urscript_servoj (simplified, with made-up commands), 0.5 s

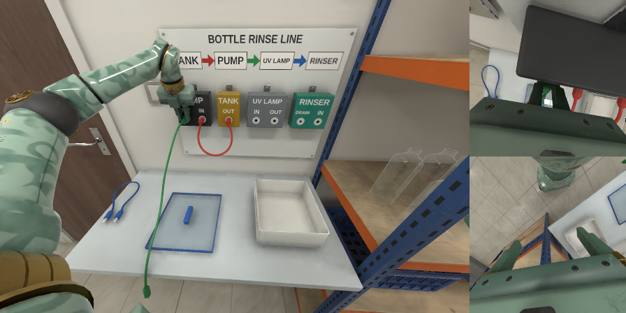R joints 138 42 -82 115 -96 135 -148, 303 -163 1275, 0 0 -100, 0 100 0, 110. L joints 119 61 -94 76 -134 113 1, 559 486 1172, 30 16 -94, 43 -90 -2, 17. Torso joints 335. Base. Head 29 34. Camera 139 40 1390, 73 40 -56, 48 -88 0
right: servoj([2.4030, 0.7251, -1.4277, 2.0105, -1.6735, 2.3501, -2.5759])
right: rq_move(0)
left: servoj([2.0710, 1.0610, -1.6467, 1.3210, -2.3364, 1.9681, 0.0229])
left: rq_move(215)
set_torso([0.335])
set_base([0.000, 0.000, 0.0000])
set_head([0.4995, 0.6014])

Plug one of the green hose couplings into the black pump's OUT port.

right: servoj([2.4037, 0.7266, -1.4278, 2.0108, -1.6734, 2.3509, -2.5772])
left: servoj([2.0814, 1.0975, -1.6404, 1.3945, -2.3509, 1.9696, 0.0484])
left: rq_move(255)
set_base([0.001, 0.000, -0.0019])
set_head([0.4975, 0.6011])
